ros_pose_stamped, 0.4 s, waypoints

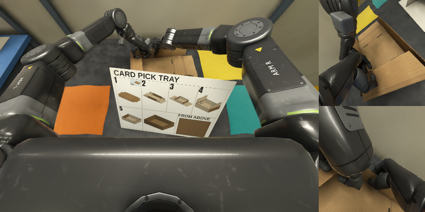R 646 31 36, 6 22 -97, 96 26 12, 0, tips 15 41 124, 19 54 125, 5 51 125, -12 49 120, -27 50 109. L 575 104 65, -2 13 -99, -17 98 14, 9, tips 18 -30 105, 18 -64 108, 6 -44 72, -10 -40 65, -21 -40 58. Base. Head 0 66. Camera 60 1 573, 39 0 -92, 0 -100 0
right_pose: {position: {x: 0.6463, y: 0.0308, z: 0.0364}, orientation: {x: -0.598, y: -0.793, z: -0.106, w: 0.040}}
right_gripper: {position: 0.0000}
right_thumb: {thumb_x: 0.0149, thumb_y: 0.0409, thumb_z: 0.1239}
right_index: {index_x: 0.0195, index_y: 0.0537, index_z: 0.1249}
right_middle: {middle_x: 0.0051, middle_y: 0.0515, middle_z: 0.1248}
right_ring: {ring_x: -0.0117, ring_y: 0.0488, ring_z: 0.1203}
right_little: {little_x: -0.0272, little_y: 0.0498, little_z: 0.1085}
left_pose: {position: {x: 0.5748, y: 0.1043, z: 0.0652}, orientation: {x: 0.084, y: -0.994, z: -0.068, w: 0.007}}
left_gripper: {position: 0.0087}
left_thumb: {thumb_x: 0.0176, thumb_y: -0.0299, thumb_z: 0.1055}
left_index: {index_x: 0.0178, index_y: -0.0636, index_z: 0.1075}
left_middle: {middle_x: 0.0065, middle_y: -0.0435, middle_z: 0.0723}
left_ring: {ring_x: -0.0098, ring_y: -0.0402, ring_z: 0.0647}
left_little: {little_x: -0.0212, little_y: -0.0396, little_z: 0.0581}
base: {forward: 0.0000, left: 0.0000, turn_left: 0.000}
head: {pan: 0.001, tilt: 1.152}

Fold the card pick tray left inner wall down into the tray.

right_pose: {position: {x: 0.6462, y: 0.0296, z: 0.0311}, orientation: {x: -0.599, y: -0.793, z: -0.103, w: 0.040}}
right_thumb: {thumb_x: 0.0100, thumb_y: 0.0684, thumb_z: 0.1106}
right_index: {index_x: 0.0195, index_y: 0.0338, index_z: 0.1148}
right_middle: {middle_x: 0.0046, middle_y: 0.0443, middle_z: 0.1218}
right_ring: {ring_x: -0.0110, ring_y: 0.0439, ring_z: 0.1178}
right_little: {little_x: -0.0272, little_y: 0.0496, little_z: 0.1084}
left_pose: {position: {x: 0.5835, y: 0.1000, z: 0.0741}, orientation: {x: 0.087, y: -0.996, z: 0.030, w: 0.000}}
left_gripper: {position: 0.0116}
left_thumb: {thumb_x: 0.0168, thumb_y: -0.0281, thumb_z: 0.1063}
left_index: {index_x: 0.0178, index_y: -0.0642, index_z: 0.1075}
left_middle: {middle_x: 0.0065, middle_y: -0.0436, middle_z: 0.0736}
left_ring: {ring_x: -0.0098, ring_y: -0.0406, ring_z: 0.0656}
left_little: {little_x: -0.0213, little_y: -0.0386, little_z: 0.0595}
base: {forward: 0.0002, left: -0.0001, turn_left: 0.000}
